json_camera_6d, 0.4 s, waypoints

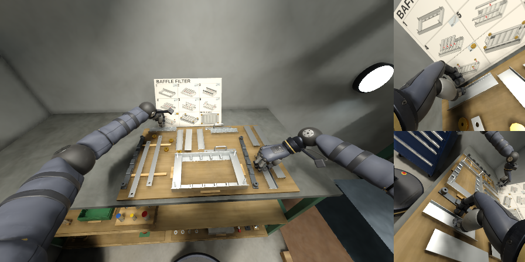R 297 171 595, -12 76 64, -99 -7 -10, 12, tips 15 33 124, 24 60 126, 6 60 126, -10 40 66, -21 39 60. L -215 -43 809, -1 67 74, 4 74 -67, 12, tips 15 -33 125, 24 -60 125, 6 -60 125, -10 -40 66, -22 -39 60. Base. Camera 1398, 0 -76 -65
{"right": {"position": [0.297, 0.171, 0.595], "rotation": [0.031, 0.650, -0.759, -0.993, -0.070, -0.100], "gripper": 0.012, "thumb": [0.015, 0.033, 0.124], "index": [0.024, 0.060, 0.126], "middle": [0.006, 0.060, 0.126], "ring": [-0.010, 0.040, 0.066], "little": [-0.021, 0.039, 0.060]}, "left": {"position": [-0.215, -0.043, 0.809], "rotation": [0.999, -0.027, 0.031, 0.041, 0.740, -0.671], "gripper": 0.012, "thumb": [0.015, -0.033, 0.125], "index": [0.024, -0.060, 0.125], "middle": [0.006, -0.060, 0.125], "ring": [-0.010, -0.040, 0.066], "little": [-0.022, -0.039, 0.060]}, "base": [0.000, 0.000, 0.000]}

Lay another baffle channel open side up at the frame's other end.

{"right": {"position": [0.296, 0.172, 0.595], "rotation": [0.031, 0.650, -0.759, -0.993, -0.069, -0.100], "gripper": 0.000, "thumb": [0.015, 0.039, 0.125], "index": [0.024, 0.053, 0.126], "middle": [0.006, 0.053, 0.126], "ring": [-0.010, 0.040, 0.066], "little": [-0.021, 0.039, 0.060]}, "left": {"position": [-0.215, -0.043, 0.809], "rotation": [0.999, -0.027, 0.031, 0.041, 0.740, -0.671], "gripper": 0.012, "thumb": [0.015, -0.033, 0.124], "index": [0.024, -0.060, 0.125], "middle": [0.006, -0.060, 0.125], "ring": [-0.010, -0.040, 0.066], "little": [-0.021, -0.039, 0.060]}, "base": [0.000, 0.000, 0.000]}
